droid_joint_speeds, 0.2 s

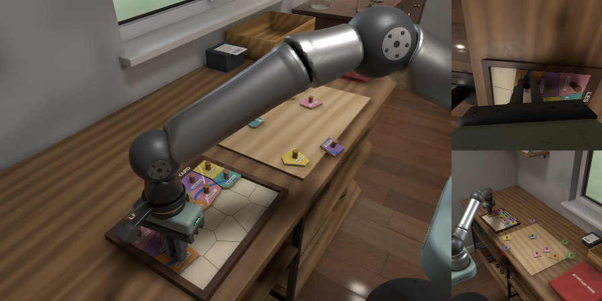R joints -36 56 20 62 -18 65 -47, 504 483 36, -1 0 -100, 98 22 -1, 14. Torso joints 406. Camera 175 722 555, 51 -62 -60, -79 -61 -4

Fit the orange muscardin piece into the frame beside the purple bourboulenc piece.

[0.00, -0.01, 0.00, 0.00, 0.00, 0.00, 0.00, 0.74, 0.000]
